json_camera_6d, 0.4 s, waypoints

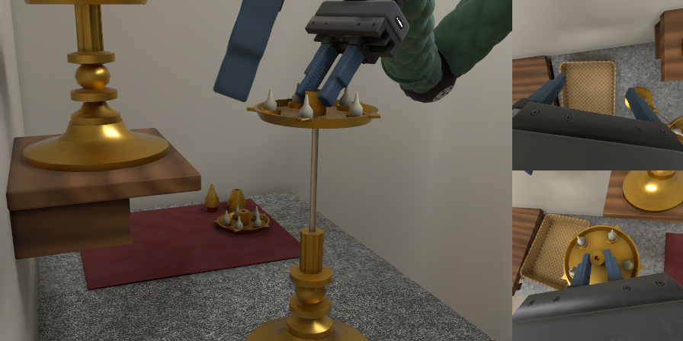R 71 -91 679, -51 83 -22, -66 -21 73, 25. L -13 -64 408, -34 93 13, -2 -15 99, 110. Base. Camera 1205, 0 -96 -27
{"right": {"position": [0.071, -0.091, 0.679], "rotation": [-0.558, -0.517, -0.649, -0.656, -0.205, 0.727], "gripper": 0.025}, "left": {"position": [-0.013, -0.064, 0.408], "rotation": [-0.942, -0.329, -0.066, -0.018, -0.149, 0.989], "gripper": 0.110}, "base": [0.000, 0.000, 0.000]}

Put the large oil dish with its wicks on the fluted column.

{"right": {"position": [0.072, -0.008, 0.702], "rotation": [-0.556, -0.520, -0.649, -0.656, -0.205, 0.726], "gripper": 0.000}, "left": {"position": [-0.013, -0.064, 0.408], "rotation": [-0.942, -0.330, -0.066, -0.018, -0.148, 0.989], "gripper": 0.110}, "base": [0.000, 0.000, 0.000]}
